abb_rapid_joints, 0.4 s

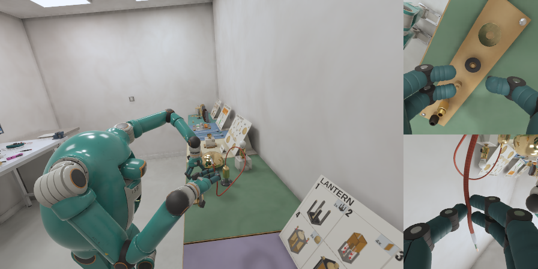R joints 30 2 13 122 -118 77 42, 496 -75 260, 56 82 -10, -82 53 -22, 2, tips 0 -12 146, 12 7 148, -12 7 148. L joints 92 70 -96 112 -88 65 90, 407 236 56, -6 -3 -100, 86 51 -7, 31, tips 0 25 130, 12 -23 131, -12 -23 130. Torso joints 473. Base. Camera 453 -738 643, 1 95 -30, 99 -5 -10
T_ROB_R: MoveAbsJ [29.9,2.4,13.3,122.2,-117.8,77.2,42.2], vmax, fine, tool0;
T_ROB_R: g_MoveTo 2.2;
T_ROB_R: Set_thumb [0.0,-12.3,146.5];
T_ROB_R: Set_index [11.5,6.7,147.5];
T_ROB_R: Set_middle [-11.5,7.4,147.5];
T_ROB_L: MoveAbsJ [91.5,70.3,-96.3,112.3,-87.5,64.8,90.1], vmax, fine, tool0;
T_ROB_L: g_MoveTo 31.0;
T_ROB_L: Set_thumb [0.0,24.7,129.5];
T_ROB_L: Set_index [11.5,-23.4,130.6];
T_ROB_L: Set_middle [-11.5,-23.4,130.2];
Set_torso [473.4];
Set_base [0.0,0.0,0.0];

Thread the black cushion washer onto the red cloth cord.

T_ROB_R: MoveAbsJ [30.0,2.4,13.3,122.3,-117.9,77.3,42.3], vmax, fine, tool0;
T_ROB_R: g_MoveTo 0.0;
T_ROB_R: Set_thumb [0.0,-3.1,142.9];
T_ROB_R: Set_index [11.5,0.4,144.7];
T_ROB_R: Set_middle [-11.5,1.2,144.7];
T_ROB_L: MoveAbsJ [90.1,69.4,-96.7,111.5,-88.9,63.6,90.1], vmax, fine, tool0;
T_ROB_L: g_MoveTo 30.7;
T_ROB_L: Set_index [11.5,-23.5,130.5];
T_ROB_L: Set_middle [-11.5,-23.5,130.0];
